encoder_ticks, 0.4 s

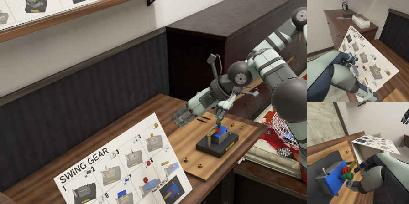R joints 144 27 19 117 -12 -16 -95, 472 -84 128, 31 11 -94, 0 99 11, 14, tips 12 20 105, 13 58 106, 5 37 62, -8 33 55. L joints 170 40 55 127 81 -10 77, 454 235 342, 65 -37 -66, -30 -93 23, 81, tips 13 10 103, 18 -89 104, 3 -89 105, -11 -90 102. Torso joints 646. Base. Camera 17 1098 882, 48 -74 -47, -86 -51 -7
3682,2357,2261,3375,1906,1862,971,14,12,20,105,13,58,106,5,37,62,-8,33,55,3981,2500,2675,3495,2965,1929,2919,81,13,10,103,18,-89,104,3,-89,105,-11,-90,102,646,0,0,2048

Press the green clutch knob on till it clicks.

3571,2415,2312,3216,1840,1611,1102,14,13,20,105,13,58,106,5,37,63,-8,33,56,3981,2500,2675,3495,2965,1929,2920,81,13,10,103,18,-89,104,3,-89,105,-11,-90,102,646,0,0,2048
